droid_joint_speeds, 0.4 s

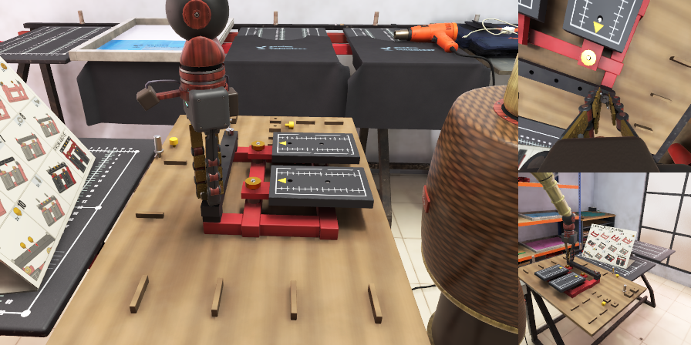R joints -18 21 36 88 0 35 167, 570 174 96, 0 0 -100, -52 86 0, 16. Torso joints 261. Camera 370 729 461, 18 -85 -50, -98 -21 -1

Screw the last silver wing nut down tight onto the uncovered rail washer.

[0.00, 0.00, 0.00, 0.00, 0.01, -0.01, 0.01, 0.63, 0.000]
